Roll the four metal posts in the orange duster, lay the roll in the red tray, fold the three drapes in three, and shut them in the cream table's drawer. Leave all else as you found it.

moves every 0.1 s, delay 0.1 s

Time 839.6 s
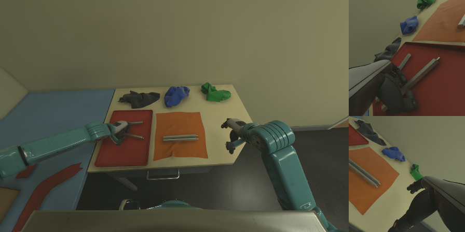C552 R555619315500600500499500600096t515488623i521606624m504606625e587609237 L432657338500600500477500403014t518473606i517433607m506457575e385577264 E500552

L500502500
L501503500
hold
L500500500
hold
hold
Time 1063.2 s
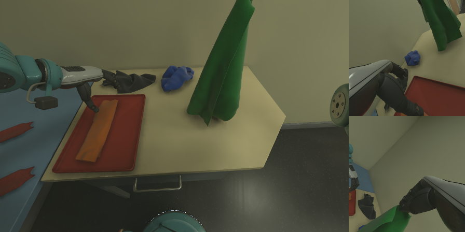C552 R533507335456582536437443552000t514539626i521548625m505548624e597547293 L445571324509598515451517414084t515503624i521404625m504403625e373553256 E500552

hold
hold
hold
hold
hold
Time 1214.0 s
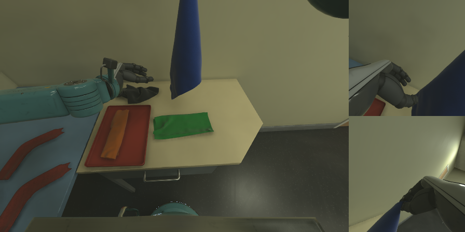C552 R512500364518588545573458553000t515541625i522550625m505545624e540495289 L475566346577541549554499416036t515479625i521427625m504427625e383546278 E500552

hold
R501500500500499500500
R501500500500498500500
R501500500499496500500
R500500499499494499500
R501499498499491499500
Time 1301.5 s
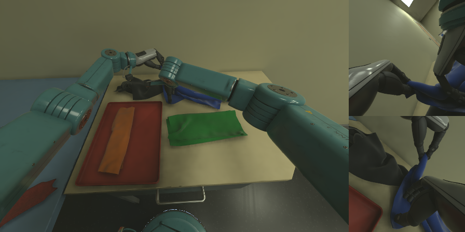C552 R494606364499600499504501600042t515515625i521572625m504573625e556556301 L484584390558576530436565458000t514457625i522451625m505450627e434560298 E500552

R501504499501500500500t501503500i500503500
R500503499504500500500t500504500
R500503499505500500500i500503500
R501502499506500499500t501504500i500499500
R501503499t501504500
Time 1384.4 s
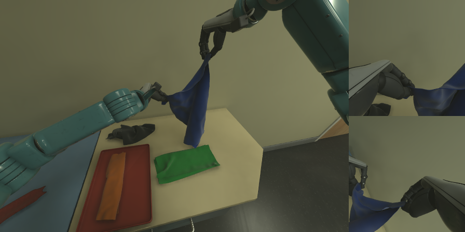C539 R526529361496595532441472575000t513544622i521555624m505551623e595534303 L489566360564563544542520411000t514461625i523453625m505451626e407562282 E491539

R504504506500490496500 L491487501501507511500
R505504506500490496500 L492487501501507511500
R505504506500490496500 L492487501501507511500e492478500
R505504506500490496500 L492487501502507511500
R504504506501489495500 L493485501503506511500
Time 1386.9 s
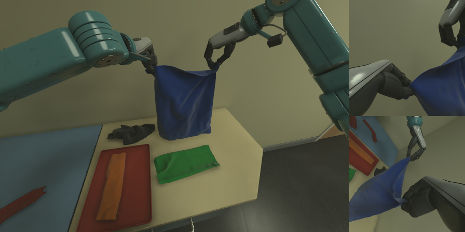C539 R535538369499592539402491519000t513544622i521555624m505551623e594538304 L481538360519584551492553415000t514461625i523453625m505451626e406532284 E491539

hold
hold
hold
hold
hold
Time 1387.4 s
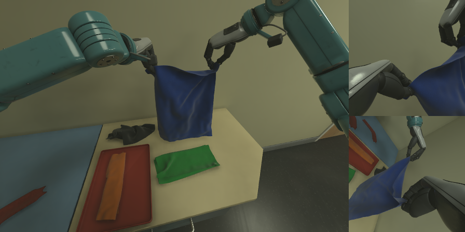C539 R535538369499592539402491519000t513544622i521555624m505551623e594538304 L481538360519584551492553415000t514461625i523453625m505451626e406532284 E491539

hold
hold
hold
hold
hold
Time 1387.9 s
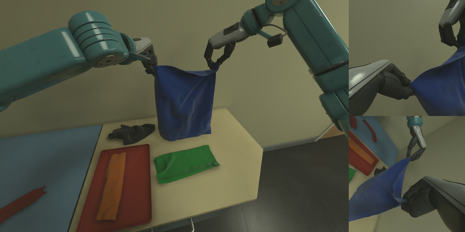C539 R535538369499592539402491519000t513544622i521555624m505551623e594538304 L481538360519584551492553415000t514461625i523453625m505451626e406532284 E491539

hold
hold
hold
hold
hold
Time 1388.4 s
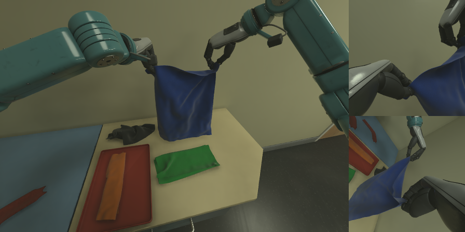C539 R535538369499592539402491519000t513544622i521555624m505551623e594538304 L481538360519584551492553415000t514461625i523453625m505451626e406532284 E491539

hold
hold
R500499500 L500499500
Re500499500 Le499500501
R500499499e500501502 Le500502501
R501499500e498505503 L500500500e500505503
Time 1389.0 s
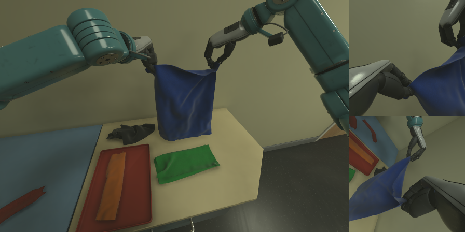C539 R536535368499592539402491519000t513544622i521555624m505551623e594535304 L481535359519584551492553415000t514461625i523453625m505451626e406530283 E491539

Re496506505 L500498500e501507503
Re496506505 Le501507504
Re495507506 Le501508504
Re495508506 Le501509504
Re495507505 L500499500e501508505
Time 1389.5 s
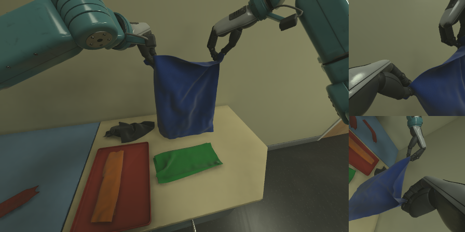C539 R536527365499592539402491519000t513544622i521555624m505551623e593531303 L482527356519584551492553415000t514461625i523453625m505451626e408526282 E491539

Re495507506 Le502509505
R500500500e495508506 L500500500e502510505
R500501500e495507505 Le501508505
Re496505504 L500501500e502506504
R500500500
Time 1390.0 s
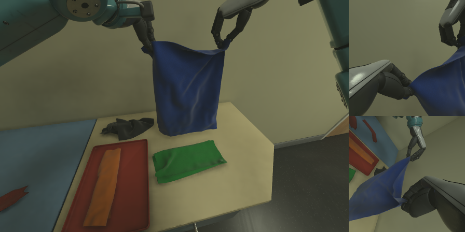C539 R537518361499592539402491519000t513544622i521555624m505551623e591526302 L482518352519584551492553415000t514461625i523453625m505451626e409521280 E491539

hold
R500500500
hold
hold
hold
hold
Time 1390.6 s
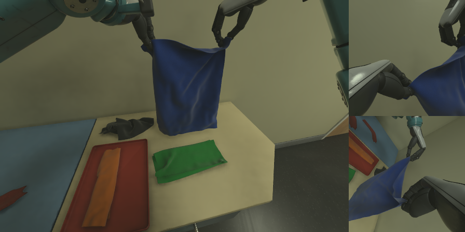C539 R537518361499592539402491519000t513544622i521555624m505551623e591526302 L482518352519584551492553415000t514461625i523453625m505451626e409521281 E491539

hold
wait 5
R500501501 L501500501
R501502503 L501500503501500501500
R502503506501500499500 L501500506502500501500
R503505509502500499500 L502500509
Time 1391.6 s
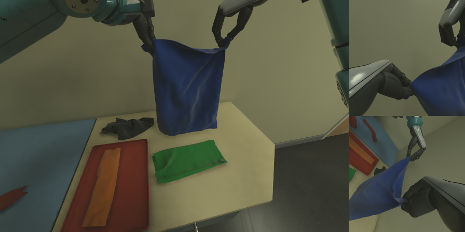C539 R537518362499592539402491519000t513544622i521555624m505551623e591526302 L482518353518584552492554416000t514461625i523453625m505451626e410522281 E491539

R504506511503500499500 L503500511502500500500
R505507513504500499500 L503501513503500500500
R506508515504500499500 L503501514503500501500
R506508516504501499500 L503500515503500501500
R506508515504501499500 L504500515504500501500
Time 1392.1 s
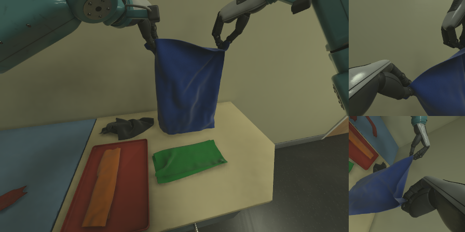C539 R540522369500590544402491518000t513544622i521555624m505551623e591528303 L484518360518582555491557418000t514461625i523453625m505451626e413523283 E491539

R505508515504500499500 L504501515504499500500
R505508516504500499500 L503501516504499500500
R504506516504500499500 L502501516504500500500
R503505516505501499500 L501501516504500500500
R501505517505501499500 L500501516504500500500
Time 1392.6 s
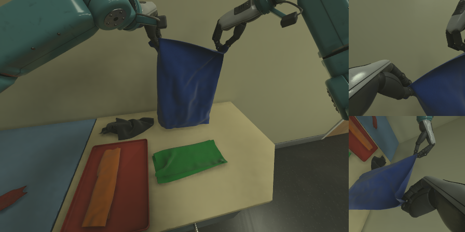C539 R542525378502586551402492518000t513544622i521555624m505551623e590530304 L485518368517578560492562422000t514461625i523453625m505451626e417525285 E491539

R500505517505500499500 L499501517504500500500
R500504517505500499500 L499502518504500500500
R500503518505501499500 L499503518504500500500
R500504518505501499500 L499503517505499500500e506502503
R500504518506501499500 L499502517505499500500
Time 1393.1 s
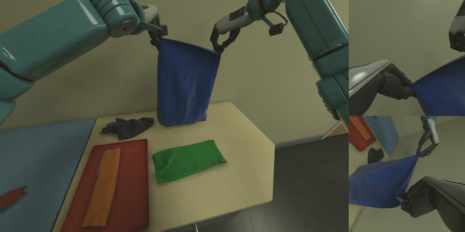C539 R542527387504581558402492519000t513544622i521555624m505551623e586530305 L485519378516574566492567427000t513461625i523453625m505451626e421527287 E491539

R500503517506500499500 L499501517505500499500
R500503517506500499500 L499502517504500499500
R500503517505501499500 L498502517504500500500
R500504518505501499500 L499502518504500500500
R500503517505501499500 L499502517504500500500
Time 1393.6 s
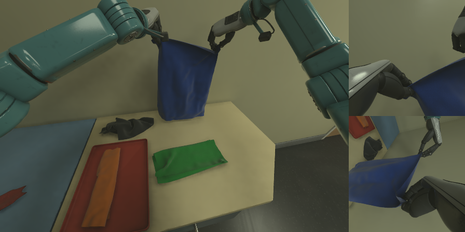C539 R542528397506575566402491519000t513544622i521555624m505551623e581530307 L484519387516568571492573432000t513461625i523453624m505451626e425529288 E491539

R500503514504500499500 L499502514504500500500
R500502511504500499500 L499501511504500500500
R500501508 L499500507
R500501505 L499500504501500499500
R500500502501500500500 L499500502
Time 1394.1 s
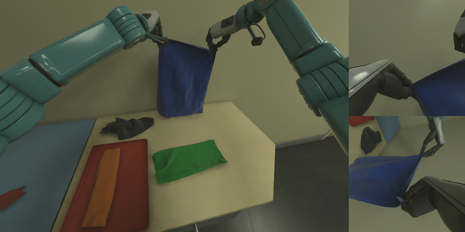C539 R542529403507571570402491518000t513544622i521555624m505551623e577529308 L484520393516564575492576436000t513461625i523453624m505451625e429531289 E491539

hold
hold
hold
hold
hold
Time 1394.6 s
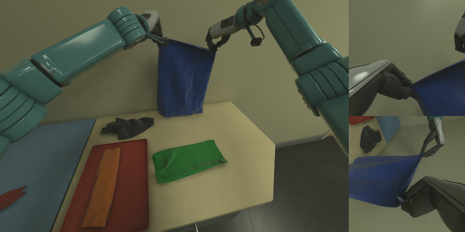C539 R542529403507570571402491518000t513544622i521555624m505551623e578530308 L484520394517564575493577436000t513461625i523453624m505451625e429531289 E491539

hold
hold
hold
hold
hold
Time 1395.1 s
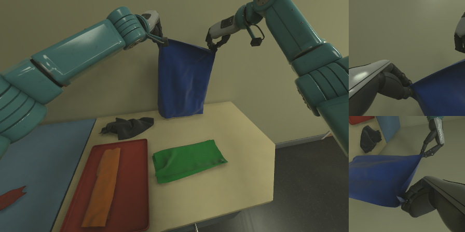C539 R542529403507571571402491518000t513544622i521555624m505551623e578530308 L484520394517564575493577436000t513461625i523453624m505451625e429531289 E491539

hold
hold
hold
hold
hold
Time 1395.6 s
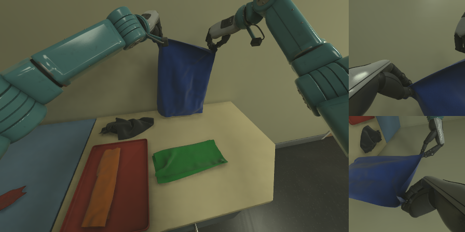C539 R542529403507571571402491518000t513544622i521555624m505551623e578530308 L484520394517564575493577436000t513461625i523453624m505451625e429531289 E491539

hold
hold
hold
hold
hold
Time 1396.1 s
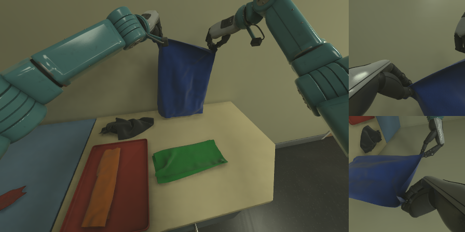C539 R542529403507570571402491518000t513544622i521555624m505551623e578530308 L484520394517564575493577436000t513461625i523453624m505451625e429531289 E491539

hold
R500501498 L500501498
R501503495 L501502495
R501504491 L502504491
R501505488e518510496 L502505488500499500500
R501506487e519509495 L502506487
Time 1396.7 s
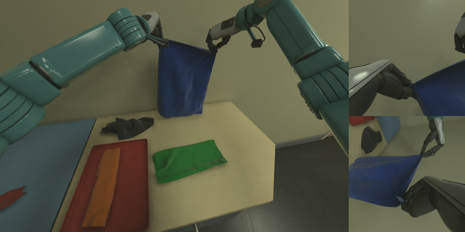C539 R542531400507570571402491518000t513544622i521555624m505551623e583533307 L485522390516564575493577436000t513461625i523453624m505451625e426532289 E491539

R501506487 L503506487
R501507487499500500500 L503506487e491501498
R502506487 L503506487499500500500
R502505486498500501500 L502505487497500500500
R502505487496500501500 L502506487496500501500
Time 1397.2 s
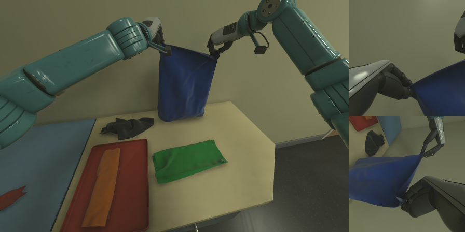C539 R543534393507571570402492519000t513544622i521555624m505551623e591538304 L486525384516564575494576436000t513461625i523453624m505451625e422534288 E491539

R502504488496500501500 L502505487496500501500
R502505487496499501500 L502505487496500500500
R502505487496499501500 L502505488496500500500
R502505488495500501500 L502506488496500501500
R502506488495500500500 L502506488496501501500
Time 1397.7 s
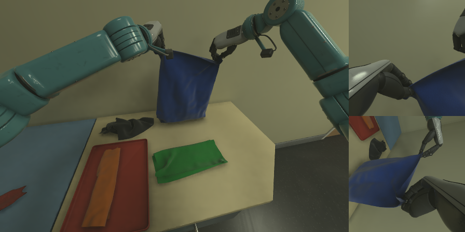C539 R544537386506577564402491519000t513544622i521555624m505551623e595540302 L487528376515570569493571430000t513461625i523453624m505451625e419534287 E491539

R502506488495499501500 L502506488495500501500
R502507488495499501500 L502507488495500500500
R503507489495500501500 L502507488496500500500
R502507489495500501500 L501507489495500500500
R502506489495499501500 L502506489495500501500
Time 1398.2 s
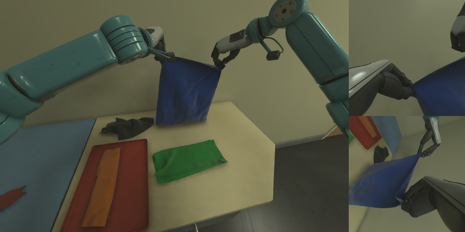C539 R545540380504581558402491519000t513544622i521555624m505551623e599541300 L488532371515575564493566425000t513461625i523453624m505451626e418534287 E491539

R502506491496499501500 L502505491e498495499
R501504494497500500500 L502504493498500500500
R500502497498500500500 L501502497498500500500
L500500499
hold
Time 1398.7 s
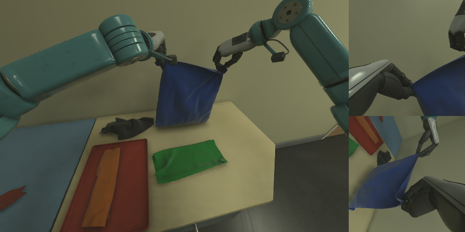C539 R546542376503585553402491519000t513544622i521555624m505551623e600542300 L489534367514578560492562422000t513461625i523453624m505451626e417533286 E491539

hold
hold
hold
hold
hold
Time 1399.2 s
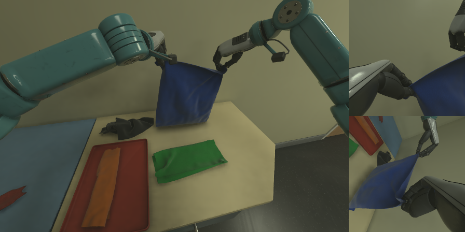C539 R546542376503585553402491519000t513544622i521555624m505551623e600542300 L489534367514578560492562422000t513461625i523453624m505451626e417533286 E491539

hold
hold
hold
R499503498499500500500 L499502498
R498506496 L497505496
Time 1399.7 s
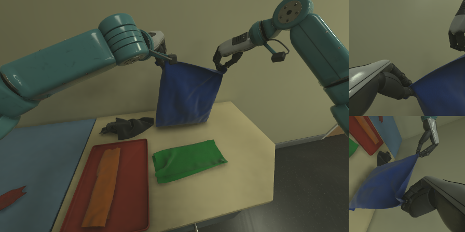C539 R545543376503585553402492519000t513544622i521555624m505551623e600542300 L489534366514578560492562422000t513461625i523453624m505451626e417533286 E491539

R497509493497499501500 L496509493
R496511492496499501500 L495511491
R495512491496499501500 L495513490
R495513491496499501500 L494513490
R495512491497499501500 L494513490
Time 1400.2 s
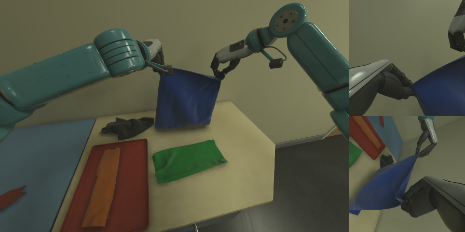C539 R543549371501588548402491518000t513544622i521555624m505551623e602545298 L486540362514578561492562422000t513461625i523453624m505451626e412537285 E491539

R495513491496498501500 L494513490
R495512491496498500500 L495513490
R495513491496499500500 L495513490
R495513492496499501500 L494512490
R495512492496499501500e504503497 L495513491499501500500
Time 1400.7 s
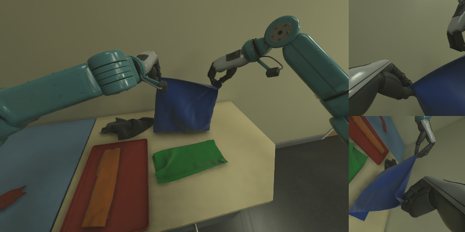C539 R540556366499591542402491516000t513544622i521555624m505551623e603549297 L483546356514578561492562422000t513461625i523453624m505451626e407541283 E491539

R496513493497499501500 L496514493
R497514495498499500500 L497514494e495505497
R498515498 L497515498e496506497
R499515501 L498516502e497508498
R499515505 L499515506
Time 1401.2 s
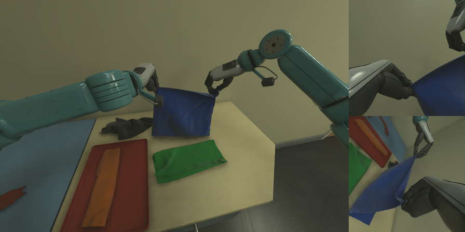C539 R539564365498592539402491515000t513544622i521555624m505551623e604551296 L482555355515579560492561421000t513461625i523453624m505451626e404546281 E491539

R499513509501500500500 L499513509
R498511510502500500500 L499510511
R498510511502500500500 L498510513
R498510512502500500500 L498510513
R498511512502501499500 L498511513
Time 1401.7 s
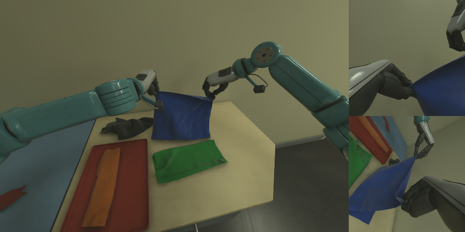C539 R538570370498591541402491515000t513544622i521555624m505551623e602554297 L481561361515579560492561421000t513461625i523453624m505451626e405549282 E491539

R498511512503501499500 L498510513
R498510512503500500500 L497510514
R499510512502500500500 L498510514
R498510512502500500500 L498510513e504503502
R498511512503500499500 L498510513e504501502
